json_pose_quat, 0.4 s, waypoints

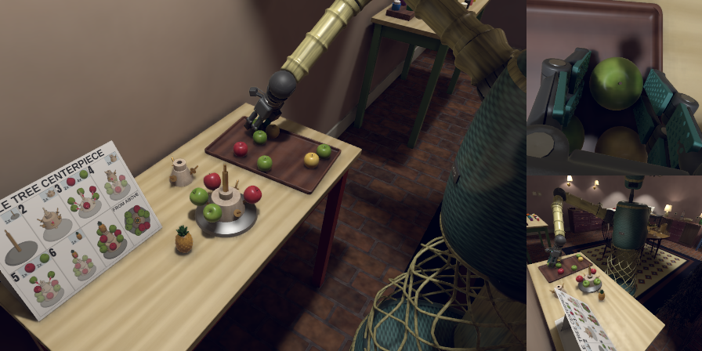R 757 -415 41, 39 -26 -88, -55 -83 1, 56. Camera 514 808 866, 13 -75 -65, -98 -20 3
{"arm": {"position": [0.757, -0.415, 0.041], "rotation": [0.072, 0.930, -0.279, 0.229], "gripper": 0.056}}

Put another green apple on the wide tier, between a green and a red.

{"arm": {"position": [0.761, -0.417, 0.034], "rotation": [0.071, 0.930, -0.278, 0.231]}}
